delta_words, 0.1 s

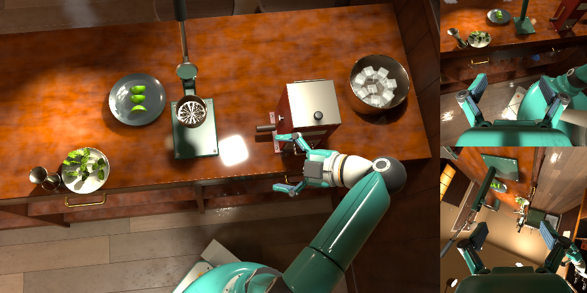R 138 859 213, -76 60 26, -3 36 -93, 96. L -225 896 -93, 17 58 79, 98 -7 -17, 96. Camera 2132, 2 96 28, 100 -2 0

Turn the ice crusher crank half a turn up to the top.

R down 23 L down 23
